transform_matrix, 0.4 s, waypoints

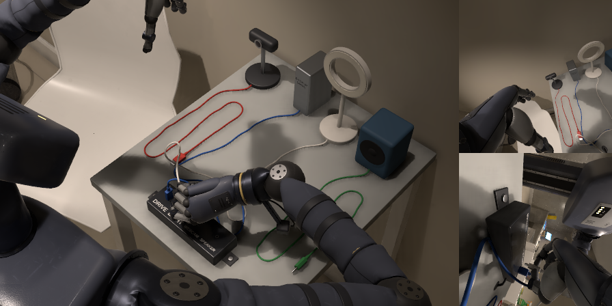R 393 -31 67, 28 85 -44, -95 32 1, 1, tips 18 35 106, 19 56 108, 6 45 63, -10 43 56, -22 42 51. L 546 59 337, 0 0 -100, -100 0 0, 96, tips 15 12 123, 21 -106 124, 4 -106 125, -13 -107 122, -28 -104 102. Camera -234 -465 1090, 57 30 -77, 43 -90 -2
right matrix: -0.145 -0.948 0.282 0.393 -0.411 0.317 0.855 -0.031 -0.900 0.008 -0.435 0.067; gripper: 0.001; thumb: 0.018 0.035 0.106; index: 0.019 0.056 0.108; middle: 0.006 0.045 0.063; ring: -0.010 0.043 0.056; little: -0.022 0.042 0.051
left matrix: 0.000 -1.000 0.000 0.546 -1.000 0.000 0.000 0.059 0.000 0.000 -1.000 0.337; gripper: 0.096; thumb: 0.015 0.012 0.123; index: 0.021 -0.106 0.124; middle: 0.004 -0.106 0.125; ring: -0.013 -0.107 0.122; little: -0.028 -0.104 0.102

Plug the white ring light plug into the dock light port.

right matrix: -0.143 -0.949 0.280 0.392 -0.411 0.314 0.856 -0.032 -0.900 0.007 -0.435 0.050; gripper: 0.000; thumb: 0.018 0.040 0.103; index: 0.019 0.051 0.105; ring: -0.010 0.044 0.056; little: -0.021 0.041 0.051
left matrix: 0.000 -1.000 0.000 0.546 -1.000 0.000 0.000 0.058 0.000 0.000 -1.000 0.337
